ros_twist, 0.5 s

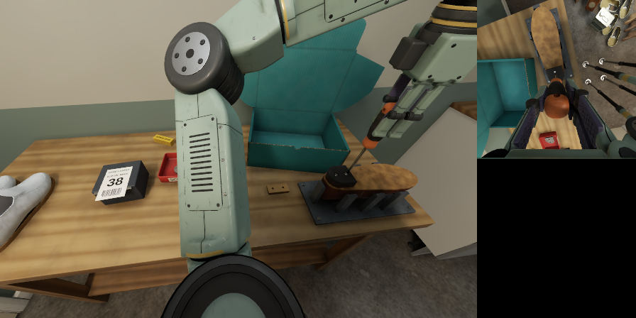R 501 -311 307, 2 -3 -100, -97 24 -3, 31. Base. Head -4 46. Camera 236 -5 498, 69 -5 -72, -7 -100 0

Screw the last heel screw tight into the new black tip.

twist: {linear: {x: 0.000, y: -0.006, z: -0.001}, angular: {x: -0.04, y: 0.05, z: 2.14}}
gripper: {position: 0.022}
cmd_vel: {linear: {x: 0.000, y: 0.000}, angular: {z: 0.000}}
head: {pan: 0.00, tilt: 0.00}
